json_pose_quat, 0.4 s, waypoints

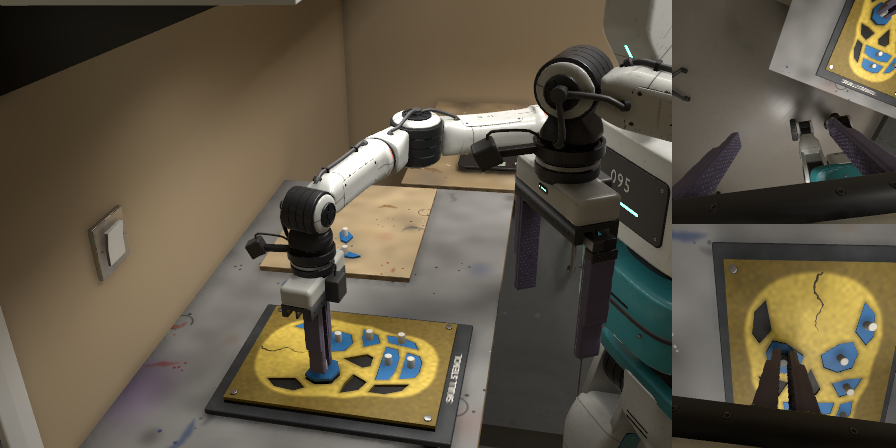R 585 -70 47, 0 0 -100, -59 -80 0, 11. L 374 234 289, 0 0 -100, 0 -100 0, 128. Base. Camera 754 873 779, -19 -87 -46, -97 24 -6
{"right": {"position": [0.585, -0.070, 0.047], "rotation": [0.002, -0.950, 0.312, 0.001], "gripper": 0.011}, "left": {"position": [0.374, 0.234, 0.289], "rotation": [0.001, 1.000, 0.001, 0.000], "gripper": 0.128}, "base": [0.000, 0.000, 0.000]}

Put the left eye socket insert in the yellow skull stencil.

{"right": {"position": [0.584, -0.069, 0.040], "rotation": [0.000, -0.950, 0.312, -0.004], "gripper": 0.000}}
